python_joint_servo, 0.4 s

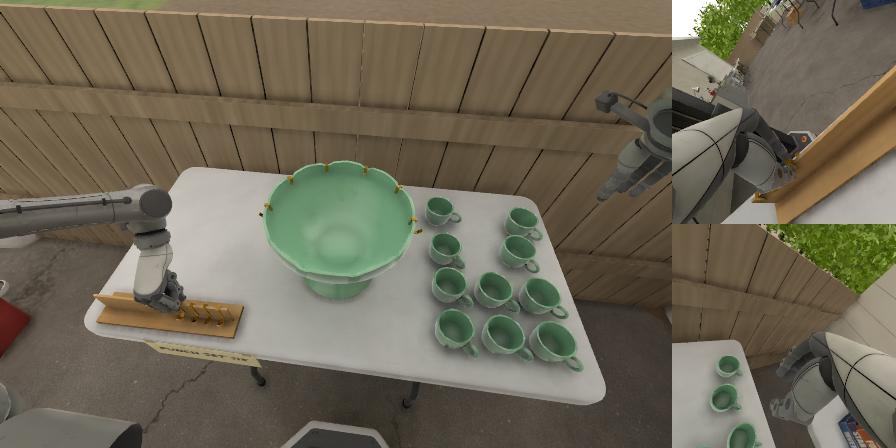R joints 66 86 -59 108 -119 88 -90, 584 -433 348, 2 1 -100, 63 -78 0, 34, tips 14 25 134, 25 76 136, 6 76 136, -11 77 131. L joints 41 76 -68 111 108 -86 -147, 387 398 86, -2 -26 -97, 100 1 -2, 1, tips 16 -36 134, 17 -60 136, 7 -47 73, -11 -44 65. Torso joints 773. Base. Head 7 50. Camera 131 9 727, 63 8 -77, 12 -99 0
right.servo_j([1.148, 1.496, -1.023, 1.886, -2.076, 1.544, -1.576])
right.gripper.move(0.034)
right.move_thumb(0.014, 0.025, 0.134)
right.move_index(0.025, 0.076, 0.136)
right.move_middle(0.006, 0.076, 0.136)
right.move_ring(-0.011, 0.077, 0.131)
left.servo_j([0.721, 1.325, -1.192, 1.932, 1.888, -1.507, -2.569])
left.gripper.move(0.001)
left.move_thumb(0.016, -0.036, 0.134)
left.move_index(0.017, -0.060, 0.136)
left.move_middle(0.007, -0.047, 0.073)
left.move_ring(-0.011, -0.044, 0.065)
torso.move(0.773)
base.move(0.000, 0.000, 0.000)
head.move(0.119, 0.878)

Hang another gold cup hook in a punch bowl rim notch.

right.move_thumb(0.015, 0.025, 0.134)
right.move_index(0.025, 0.076, 0.135)
left.servo_j([0.776, 1.397, -1.137, 2.030, 1.984, -1.561, -2.496])
left.gripper.move(0.000)
left.move_thumb(0.017, -0.049, 0.130)
left.move_index(0.019, -0.048, 0.132)
left.move_middle(0.007, -0.047, 0.068)
left.move_ring(-0.011, -0.046, 0.061)
